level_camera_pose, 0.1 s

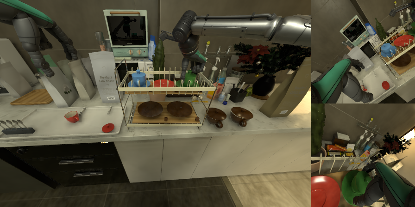R 155 189 470, 2 100 2, 71 -3 71, 76, tips 15 1 124, 24 92 126, 7 93 126, -10 40 65, -21 40 58. L -247 71 282, -1 98 17, 0 17 -98, 76, tips 15 -1 125, 24 -92 125, 7 -92 125, -10 -40 66, -21 -39 60. Base. Head 0 30. Camera 469, 0 59 81, 100 0 0
R539547367502600502571497571076t500500500i500500500m500500500r500500500l500500500 L438518320499598517500517402076t500500500i500500500m500500500r500500500l500500500 B500500500 E500500

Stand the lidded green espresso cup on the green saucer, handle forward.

R539546367502600502571497571076i500501500m500501500l500499501 L438518320499598517500517402077t500501500r500500499l501500499
